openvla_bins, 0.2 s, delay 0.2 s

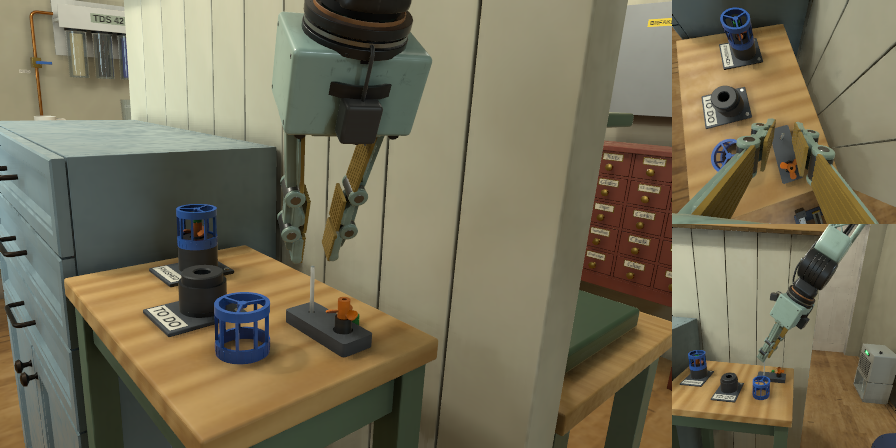R -24 16 585, -17 73 66, 96 -4 29, 30. Camera 276, 4 -97 -25

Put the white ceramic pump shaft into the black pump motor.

128 138 130 128 128 128 26
